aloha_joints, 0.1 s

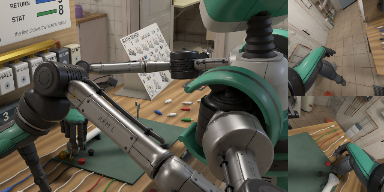R joints 83 13 -78 56 110 -78 -73, 536 30 85, 0 -1 -100, -36 93 -1, 36, tips 15 21 125, 23 72 126, 6 72 125, -10 40 66, -21 39 60. L joints 101 121 -69 130 83 -81 36, 312 494 273, 1 0 -100, -88 -47 -1, 96, tips 15 12 123, 21 -106 124, 4 -106 125, -13 -107 122, -28 -104 102. Torso joints 271. Base. Camera -151 861 648, 46 -81 -36, -87 -49 0
[1.760, 2.119, -1.196, 2.262, 1.441, -1.421, 0.634, 1.00, 0.015, 0.012, 0.123, 0.021, -0.106, 0.124, 0.004, -0.106, 0.125, -0.013, -0.107, 0.122, -0.028, -0.104, 0.102, 1.453, 0.224, -1.366, 0.976, 1.914, -1.368, -1.267, 0.37, 0.015, 0.021, 0.125, 0.023, 0.072, 0.126, 0.006, 0.072, 0.125, -0.010, 0.040, 0.066, -0.021, 0.039, 0.060, 0.271, 0.000, 0.000, 0.000]

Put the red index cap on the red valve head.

[1.760, 2.119, -1.196, 2.262, 1.441, -1.421, 0.634, 1.00, 0.015, 0.012, 0.123, 0.021, -0.106, 0.124, 0.004, -0.106, 0.125, -0.013, -0.107, 0.122, -0.028, -0.104, 0.102, 1.448, 0.220, -1.366, 0.969, 1.912, -1.365, -1.272, 0.37, 0.015, 0.022, 0.125, 0.023, 0.072, 0.126, 0.006, 0.072, 0.126, -0.010, 0.040, 0.067, -0.021, 0.039, 0.060, 0.271, 0.000, 0.000, 0.000]
